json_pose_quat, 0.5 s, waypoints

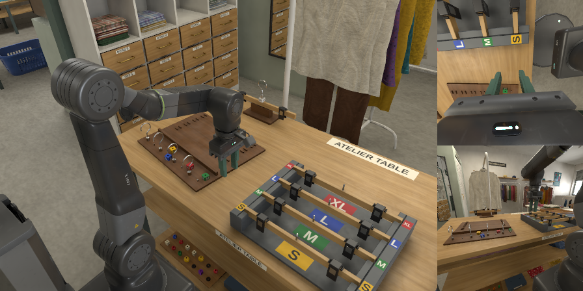R 417 -59 169, 0 -1 -100, -100 6 0, 38. Base. Camera -177 -564 834, 59 54 -59, 65 -76 -5
{"arm": {"position": [0.417, -0.059, 0.169], "rotation": [0.002, 0.685, -0.729, 0.002], "gripper": 0.038}, "base": [0.000, 0.000, 0.000]}

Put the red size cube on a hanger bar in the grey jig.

{"arm": {"position": [0.460, 0.122, 0.206], "rotation": [-0.001, 0.685, -0.729, 0.000]}}
